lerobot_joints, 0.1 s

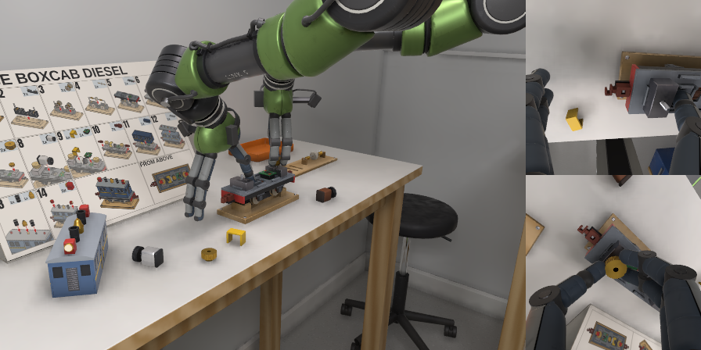R joints -26 17 68 -36 -74 -103, 555 -50 91, -4 3 -100, -72 69 5, 13, tips 0 -15 144, 12 15 146, -12 16 146. L joints -2 19 56 49 -80 79, 558 106 56, 0 -14 -99, -3 -99 14, 126, tips 0 75 145, 12 -74 147, -12 -74 147. Torso joints 843. Base. Camera 26 689 351, 58 -75 -31, -79 -61 2
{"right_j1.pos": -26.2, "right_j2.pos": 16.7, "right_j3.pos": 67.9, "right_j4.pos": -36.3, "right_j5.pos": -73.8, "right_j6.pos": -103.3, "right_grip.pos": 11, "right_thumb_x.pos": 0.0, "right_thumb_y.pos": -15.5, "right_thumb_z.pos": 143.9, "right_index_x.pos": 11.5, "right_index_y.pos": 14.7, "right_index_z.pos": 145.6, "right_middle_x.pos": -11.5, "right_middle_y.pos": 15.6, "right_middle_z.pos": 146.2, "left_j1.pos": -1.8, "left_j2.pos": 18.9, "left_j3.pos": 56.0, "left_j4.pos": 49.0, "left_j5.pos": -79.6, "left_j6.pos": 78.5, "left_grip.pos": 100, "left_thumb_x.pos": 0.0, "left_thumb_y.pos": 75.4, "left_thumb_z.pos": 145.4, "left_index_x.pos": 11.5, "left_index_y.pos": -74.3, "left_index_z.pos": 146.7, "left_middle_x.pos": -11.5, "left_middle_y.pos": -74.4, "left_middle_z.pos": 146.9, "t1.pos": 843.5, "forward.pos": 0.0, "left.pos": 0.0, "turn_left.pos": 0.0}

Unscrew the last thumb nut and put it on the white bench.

{"right_j1.pos": -24.2, "right_j2.pos": 12.2, "right_j3.pos": 74.0, "right_j4.pos": -26.2, "right_j5.pos": -57.5, "right_j6.pos": -134.2, "right_grip.pos": 0, "right_thumb_x.pos": 0.0, "right_thumb_y.pos": -2.6, "right_thumb_z.pos": 138.9, "right_index_x.pos": 11.5, "right_index_y.pos": 3.6, "right_index_z.pos": 140.8, "right_middle_x.pos": -11.5, "right_middle_y.pos": 3.0, "right_middle_z.pos": 140.9, "left_j1.pos": -2.5, "left_j2.pos": 19.1, "left_j3.pos": 55.3, "left_j4.pos": 47.2, "left_j5.pos": -78.6, "left_j6.pos": 79.1, "left_grip.pos": 93, "left_thumb_x.pos": 0.0, "left_thumb_y.pos": 63.4, "left_thumb_z.pos": 149.4, "left_index_x.pos": 11.5, "left_index_y.pos": -74.2, "left_index_z.pos": 146.8, "left_middle_x.pos": -11.5, "left_middle_y.pos": -73.4, "left_middle_z.pos": 147.2, "t1.pos": 843.1, "forward.pos": -0.1, "left.pos": 0.1, "turn_left.pos": 0.0}
